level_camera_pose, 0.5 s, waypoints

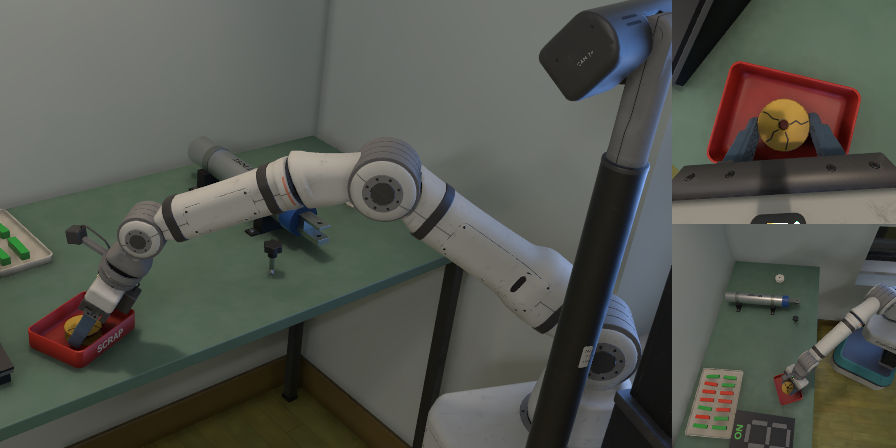R -321 880 1186, -45 89 6, 14 0 99, 57. Camera 900, 5 48 88, 100 -10 0
R420720546455589506514500599057

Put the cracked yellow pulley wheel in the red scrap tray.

R420720546455589506514500599069
